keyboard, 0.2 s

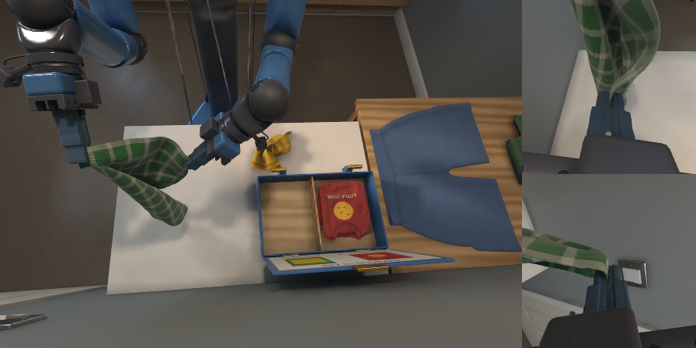R -268 425 166, 12 53 -84, 4 -85 -53, 2. L -111 561 211, -70 64 -32, -10 36 93, 2. Base. Camera 947, 7 95 31, 100 -7 0

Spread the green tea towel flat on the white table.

R> f10 s2 i1 x2 L> d12 r10 s3 k4 q3 l5 x2
